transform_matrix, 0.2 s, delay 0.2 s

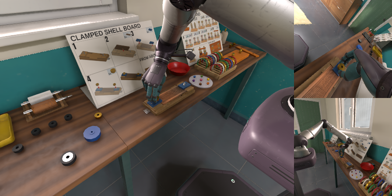R 469 116 55, 0 0 -100, -34 94 -1, 18, tips 14 31 124, 24 65 125, 6 63 125, -10 43 56, -22 42 50. Base. Camera 125 453 446, 59 -50 -64, -63 -77 2
matrix: -0.939 -0.344 0.002 0.469 -0.344 0.939 -0.005 0.116 0.000 -0.005 -1.000 0.055; gripper: 0.018; thumb: 0.014 0.031 0.124; index: 0.024 0.065 0.125; middle: 0.006 0.063 0.125; ring: -0.010 0.043 0.056; little: -0.022 0.042 0.050
base: 0.000 0.000 0.000

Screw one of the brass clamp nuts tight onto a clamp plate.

matrix: -0.732 0.681 -0.001 0.467 0.681 0.732 -0.003 0.115 -0.002 -0.003 -1.000 0.053; gripper: 0.003; thumb: 0.018 0.050 0.118; index: 0.022 0.054 0.122; middle: 0.006 0.054 0.121
